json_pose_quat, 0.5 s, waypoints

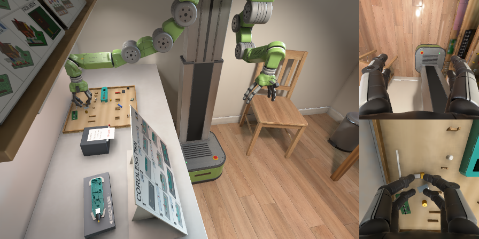R 46 -766 30, 0 0 -100, -5 100 0, 16, tips 19 -16 147, 18 16 147, -18 16 146, -18 -16 147. L 347 172 165, 0 0 -100, 0 -100 0, 126, tips 18 74 147, 18 -74 147, -18 -74 147, -18 74 147. Base. Camera 1124 -476 734, -75 21 -63, 23 97 5
{"right": {"position": [0.046, -0.766, 0.030], "rotation": [0.001, -0.023, 1.000, 0.002], "gripper": 0.016, "thumb": [0.019, -0.016, 0.147], "index": [0.018, 0.016, 0.147], "middle": [-0.018, 0.016, 0.146], "ring": [-0.018, -0.016, 0.147]}, "left": {"position": [0.347, 0.172, 0.165], "rotation": [0.000, -1.000, 0.000, 0.000], "gripper": 0.126, "thumb": [0.018, 0.074, 0.147], "index": [0.018, -0.074, 0.147], "middle": [-0.018, -0.074, 0.147], "ring": [-0.018, 0.074, 0.147]}, "base": [0.000, 0.000, 0.000]}

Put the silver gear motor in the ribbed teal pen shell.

{"right": {"position": [0.046, -0.766, 0.028], "rotation": [0.001, -0.024, 1.000, 0.001], "gripper": 0.000, "thumb": [0.019, -0.012, 0.147], "index": [0.018, 0.012, 0.147], "middle": [-0.018, 0.012, 0.146], "ring": [-0.018, -0.012, 0.147]}, "left": {"position": [0.347, 0.171, 0.166], "rotation": [0.000, -1.000, 0.000, 0.001]}, "base": [-0.001, 0.000, 0.000]}
